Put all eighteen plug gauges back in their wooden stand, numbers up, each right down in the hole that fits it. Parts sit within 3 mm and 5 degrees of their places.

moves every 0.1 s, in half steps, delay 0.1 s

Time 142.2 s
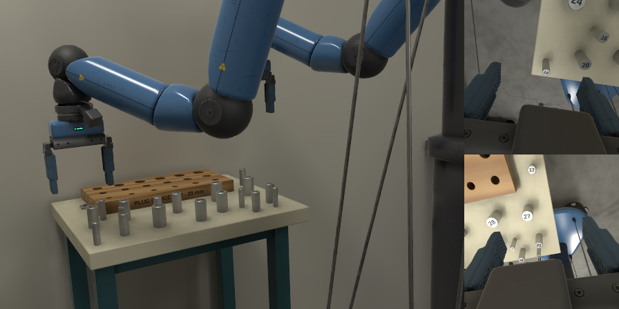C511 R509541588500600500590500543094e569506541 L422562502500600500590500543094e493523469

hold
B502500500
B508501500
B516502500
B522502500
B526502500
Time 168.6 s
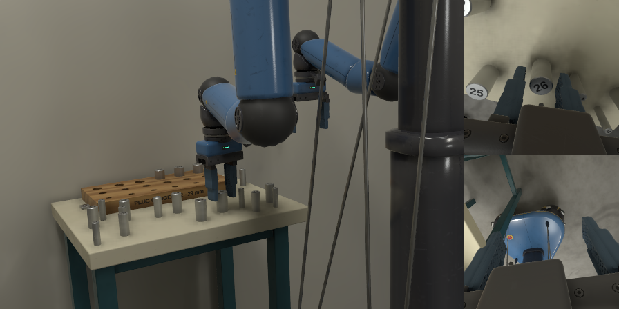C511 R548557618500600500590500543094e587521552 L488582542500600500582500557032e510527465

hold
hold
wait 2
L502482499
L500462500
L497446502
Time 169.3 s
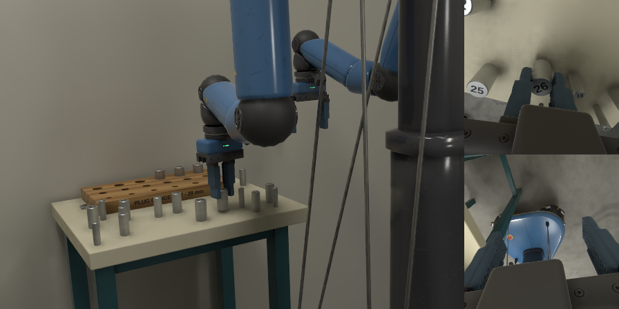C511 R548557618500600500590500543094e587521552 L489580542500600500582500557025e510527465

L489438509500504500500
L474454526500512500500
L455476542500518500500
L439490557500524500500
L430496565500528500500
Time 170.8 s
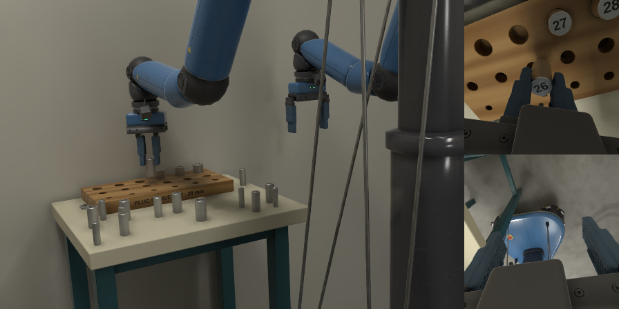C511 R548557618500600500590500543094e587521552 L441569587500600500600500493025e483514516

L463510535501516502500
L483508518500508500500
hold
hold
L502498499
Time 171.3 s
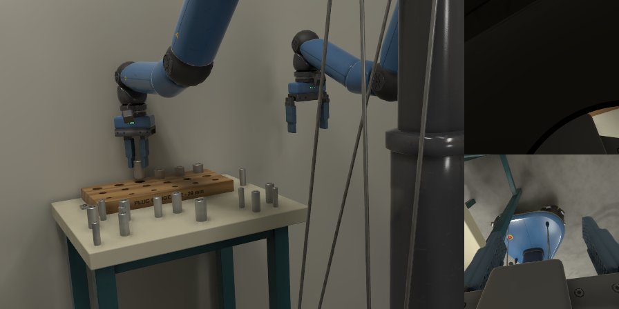C511 R548557618500600500590500543094e587521552 L434572593500600500598500482025e476505526

hold
L500500500
L500508500
L501518502
L501526502
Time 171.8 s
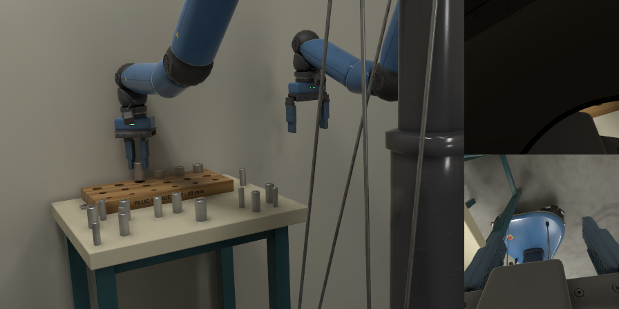C511 R548557618500600500590500543094e587521552 L434574593500600499598499483025e476505526

L500530500
L500526500
L500516500501500502512
L500508500
L500504500
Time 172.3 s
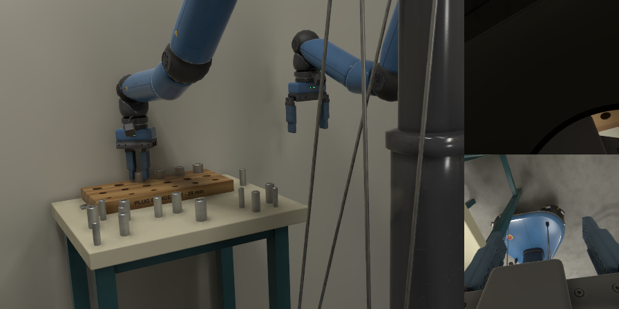C511 R548557618500600500590500543094e587521552 L434580593500600500598500483025e475504527

hold
hold
hold
hold
hold
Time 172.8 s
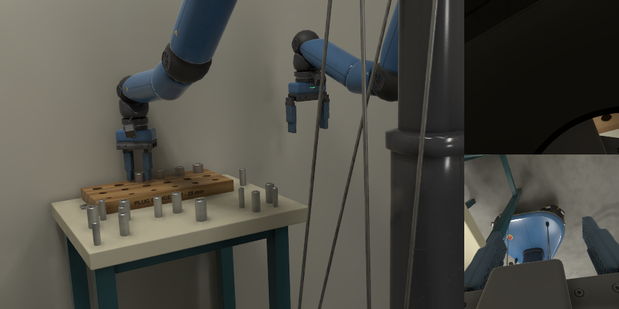C511 R548557618500600500590500543094e587521552 L434581594500600500598500483037e475503527

hold
hold
L500486500
L502474499
L504470495
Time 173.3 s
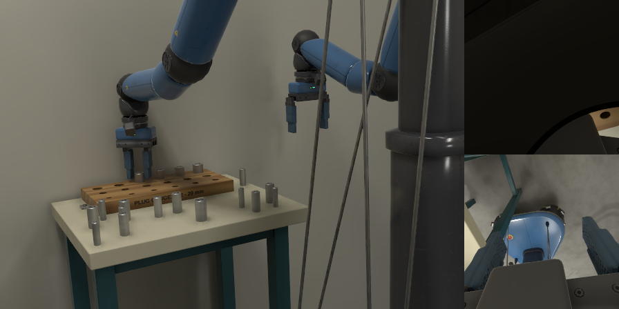C511 R548557618500600500590500543094e587521552 L434578594500600500598500483037e475504527

L509474488500498500500
L522484467500494500500
L536494445499490498500
L548500425499488498500
L555502414500486500500
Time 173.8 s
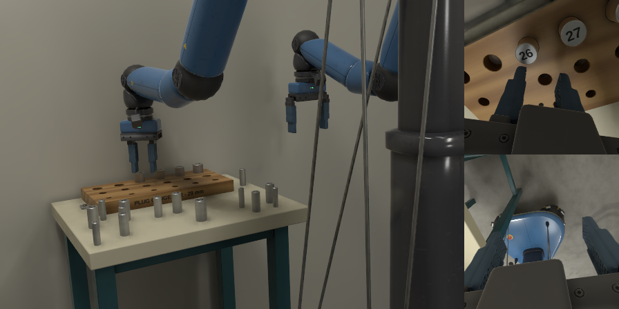C511 R548557618500600500590500543094e587521552 L440574585500600500599500488037e480512518

L560502411500484500500
L560500411499484498500
L558502412499484498500
L558502412500484500500
L557502410500484500500
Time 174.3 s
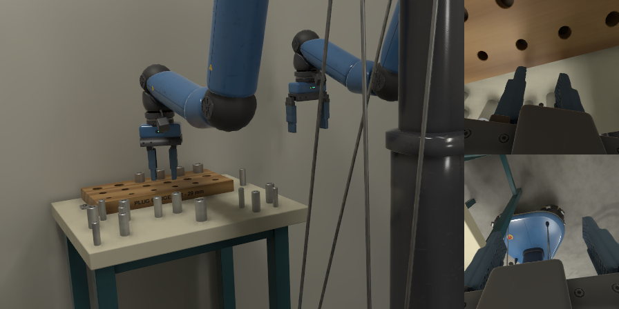C511 R549557618500600500590500543094e587521552 L456574561500600501600500503037e495525495

L557502410499484498500
L558500412499484498500
L558500412499486498500
L554502420499486498500
L545502432500488500500
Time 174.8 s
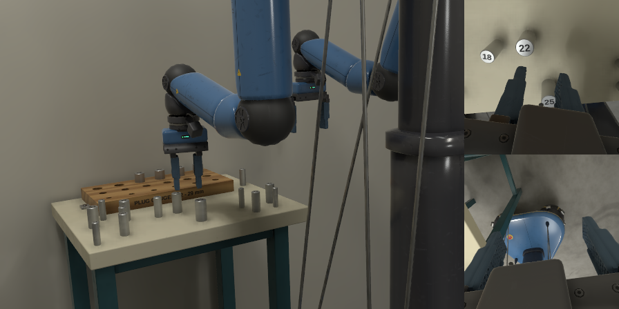C511 R549557618500600500590500543094e587521552 L471574536500600501598500517037e510528470

L529500456500492500500
L514500477
L506500491
hold
hold
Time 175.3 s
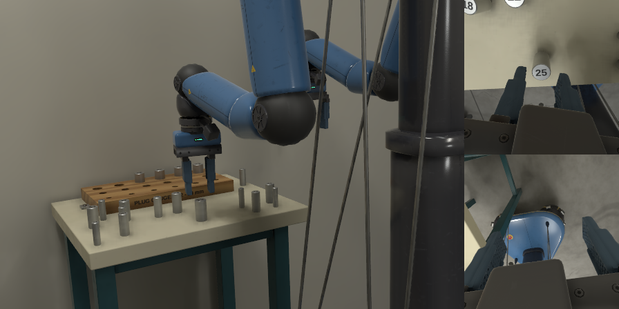C511 R549557618500600500590500543094e587521552 L477574528500600501597500522037e516526458

hold
L500518500
L500536500
L499536498
L500526500500500500463
